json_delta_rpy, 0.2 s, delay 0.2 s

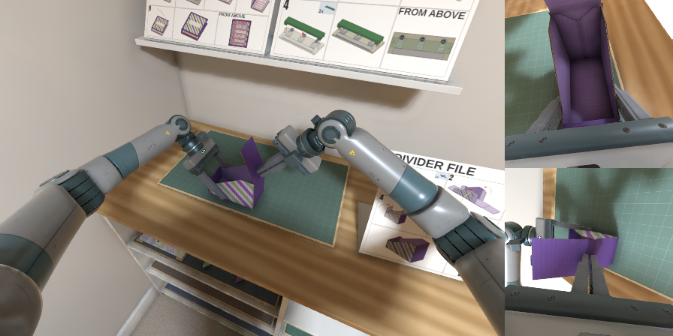R 646 76 153, 15 64 -76, -18 -73 -66, 4. L 676 196 30, -16 -65 -74, -97 24 0, 88. Base. Head 10 43. Camera 139 16 648, 71 13 -69, 18 -98 0

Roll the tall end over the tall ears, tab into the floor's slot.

{"right": {"position": {"x": 1.0, "y": 3.7, "z": -4.7}, "rotation": {"roll": -5.4, "pitch": 1.5, "yaw": -0.3}, "grip": 0.19}, "left": {"grip": 0.66}}
